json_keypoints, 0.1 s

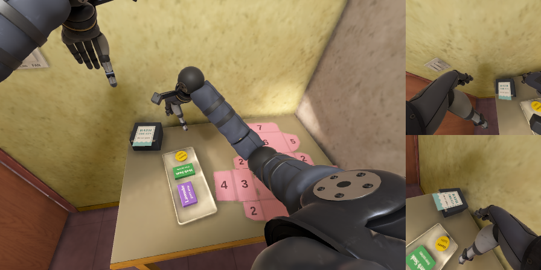R 606 -256 985, -7 -1 -100, 100 4 -7, 96, tips 15 -12 123, 21 106 124, 4 106 125, -13 107 122, -28 104 102. L 623 -89 1219, -1 0 -100, -100 0 1, 96, tips 15 12 123, 21 -106 124, 4 -106 125, -13 -107 122, -28 -104 102. Base. Head -34 46. Camera 126 -45 1450, 56 -39 -73, -56 -83 0
{"right": {"points": [614.4, -255.5, 1104.4, 547.8, -258.7, 989.0, 663.3, -253.8, 980.4], "thumb": [14.9, -12.0, 123.1], "index": [21.1, 105.6, 124.2], "middle": [4.0, 106.3, 125.3], "ring": [-12.5, 106.7, 121.6], "little": [-28.2, 104.4, 102.2]}, "left": {"points": [623.6, -89.2, 1339.5, 564.6, -89.2, 1220.0, 680.6, -89.1, 1219.0], "thumb": [15.1, 12.0, 123.1], "index": [21.1, -105.7, 124.2], "middle": [4.0, -106.2, 125.3], "ring": [-12.5, -106.9, 121.5], "little": [-28.1, -104.4, 102.2]}, "base": [0.0, 0.0, 0.000], "head": [-0.598, 0.811]}

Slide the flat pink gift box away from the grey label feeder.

{"right": {"points": [607.4, -255.6, 1108.5, 541.7, -258.8, 992.6, 657.3, -253.9, 984.9]}, "left": {"points": [615.0, -89.5, 1343.7, 556.9, -89.5, 1223.7, 672.9, -89.4, 1223.6]}, "base": [-41.8, 0.0, -0.001]}
